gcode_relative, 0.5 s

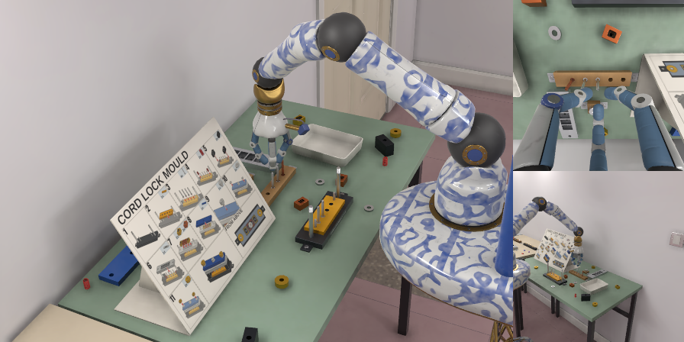R 572 -88 100, 1 0 -100, 49 87 1, 22, tips 0 -19 146, 16 9 147, -16 9 147. Base. Camera -198 1341 1209, 41 -71 -57, -88 -46 -5

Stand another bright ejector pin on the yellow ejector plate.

G91 G1 X0.0 Y-0.4 Z-11.5 A0.0 B0.0 C0.0 S21.9
